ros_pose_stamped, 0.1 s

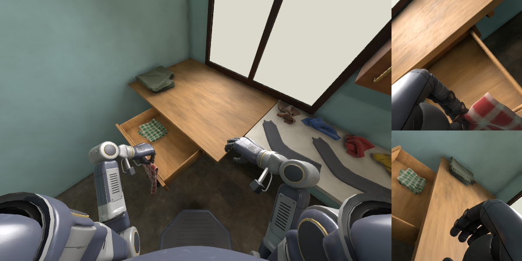R 361 -148 923, 28 19 -94, 77 54 34, 31, tips 15 24 124, 21 70 125, 4 70 125, -13 70 121, -28 72 109. L 390 225 799, 0 0 -100, -70 71 0, 0, tips 15 -33 124, 24 -48 125, 7 -47 125, -10 -43 56, -22 -42 51. Base. Head 0 52. Camera 107 0 1407, 62 0 -79, 0 -100 0
right_pose: {position: {x: 0.3611, y: -0.1483, z: 0.9230}, orientation: {x: 0.456, y: 0.874, z: 0.151, w: 0.079}}
right_gripper: {position: 0.0314}
right_thumb: {thumb_x: 0.0149, thumb_y: 0.0237, thumb_z: 0.1244}
right_index: {index_x: 0.0212, index_y: 0.0702, index_z: 0.1254}
right_middle: {middle_x: 0.0037, middle_y: 0.0700, middle_z: 0.1254}
right_ring: {ring_x: -0.0126, ring_y: 0.0705, ring_z: 0.1214}
right_little: {little_x: -0.0277, little_y: 0.0724, little_z: 0.1088}
left_pose: {position: {x: 0.3902, y: 0.2245, z: 0.7992}, orientation: {x: 0.381, y: -0.925, z: -0.001, w: 0.001}}
left_gripper: {position: 0.0000}
left_thumb: {thumb_x: 0.0153, thumb_y: -0.0332, thumb_z: 0.1241}
left_index: {index_x: 0.0241, index_y: -0.0476, index_z: 0.1249}
left_middle: {middle_x: 0.0065, middle_y: -0.0472, middle_z: 0.1254}
left_ring: {ring_x: -0.0102, ring_y: -0.0428, ring_z: 0.0556}
left_little: {little_x: -0.0221, little_y: -0.0419, little_z: 0.0508}
base: {forward: 0.0000, left: 0.0000, turn_left: 0.000}
head: {pan: 0.001, tilt: 0.906}

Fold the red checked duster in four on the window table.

right_pose: {position: {x: 0.3612, y: -0.1481, z: 0.9230}, orientation: {x: 0.456, y: 0.874, z: 0.151, w: 0.080}}
right_gripper: {position: 0.0321}
right_thumb: {thumb_x: 0.0150, thumb_y: 0.0229, thumb_z: 0.1245}
right_index: {index_x: 0.0213, index_y: 0.0704, index_z: 0.1255}
right_middle: {middle_x: 0.0037, middle_y: 0.0702, middle_z: 0.1255}
right_ring: {ring_x: -0.0126, ring_y: 0.0701, ring_z: 0.1215}
left_pose: {position: {x: 0.4041, y: 0.2117, z: 0.7887}, orientation: {x: 0.381, y: -0.925, z: -0.001, w: -0.001}}
left_thumb: {thumb_x: 0.0201, thumb_y: -0.0721, thumb_z: 0.1050}
left_index: {index_x: 0.0178, index_y: -0.0305, index_z: 0.1158}
left_middle: {middle_x: 0.0032, middle_y: -0.0293, middle_z: 0.1131}
left_ring: {ring_x: -0.0105, ring_y: -0.0425, ring_z: 0.0560}
left_little: {little_x: -0.0215, little_y: -0.0415, little_z: 0.0513}
